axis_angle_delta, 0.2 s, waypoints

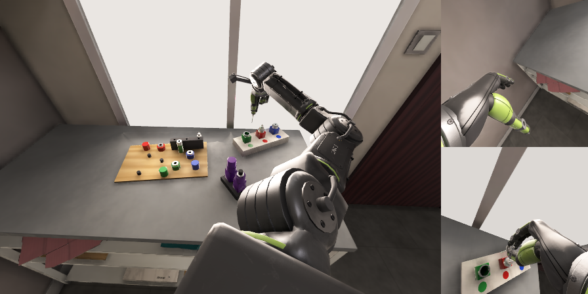R 253 -773 173, 2 -3 -100, 21 -98 4, 5, tips 15 34 124, 24 55 125, 7 54 126, -10 41 59, -21 41 54. L 580 111 232, 0 0 -100, -100 0 0, 96, tips 15 12 123, 21 -106 124, 4 -106 125, -13 -107 122, -28 -104 102. Base. Head -63 41. Camera 60 -78 575, 35 -67 -66, -89 -46 0

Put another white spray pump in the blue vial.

right position: -8.4 -6.0 0.0; rotation: -0.67 0.69 -0.26 0.3; gripper: 0.0; thumb: 0.1 0.6 -0.2; index: -0.1 -0.2 -0.1; middle: 0.0 -0.3 -0.1; ring: 0.0 0.0 0.0; little: 0.0 0.0 0.0
left position: 0.0 0.0 0.0
base: 0.0 0.0 0.0
head: 1.0 -0.1
